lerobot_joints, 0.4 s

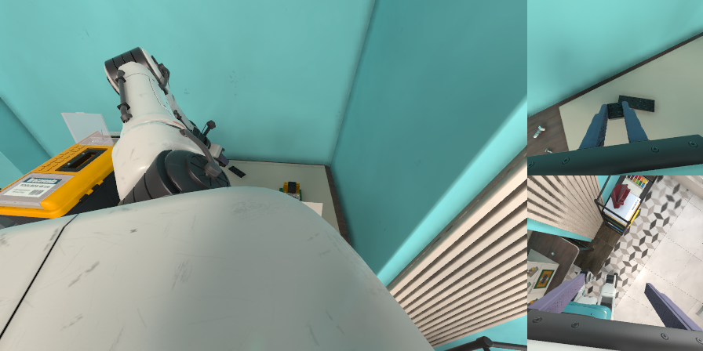R joints 133 39 -97 110 -51 98 -108, 343 -144 419, 0 0 -100, 0 -100 0, 128. L joints 43 110 -117 71 44 17 -96, 124 847 78, 40 44 -81, 73 -68 -1, 30. Torso joints 377. Base. Head 73 40. Camera 94 81 606, 22 74 -64, 96 -29 0
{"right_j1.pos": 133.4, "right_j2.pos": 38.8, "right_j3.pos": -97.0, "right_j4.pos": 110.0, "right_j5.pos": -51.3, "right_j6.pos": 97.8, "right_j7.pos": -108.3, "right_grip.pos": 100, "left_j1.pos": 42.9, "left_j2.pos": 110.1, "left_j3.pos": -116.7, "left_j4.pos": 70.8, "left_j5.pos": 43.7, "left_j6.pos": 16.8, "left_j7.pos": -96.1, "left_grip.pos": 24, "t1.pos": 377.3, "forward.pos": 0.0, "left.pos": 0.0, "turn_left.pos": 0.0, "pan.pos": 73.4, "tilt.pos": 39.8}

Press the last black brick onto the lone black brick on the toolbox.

{"right_j1.pos": 133.4, "right_j2.pos": 38.9, "right_j3.pos": -97.0, "right_j4.pos": 110.0, "right_j5.pos": -51.3, "right_j6.pos": 97.7, "right_j7.pos": -108.3, "right_grip.pos": 100, "left_j1.pos": 41.2, "left_j2.pos": 118.2, "left_j3.pos": -107.9, "left_j4.pos": 87.4, "left_j5.pos": 32.9, "left_j6.pos": 18.2, "left_j7.pos": -105.7, "left_grip.pos": 1, "t1.pos": 377.3, "forward.pos": -0.1, "left.pos": 0.0, "turn_left.pos": 0.0, "pan.pos": 73.3, "tilt.pos": 39.8}
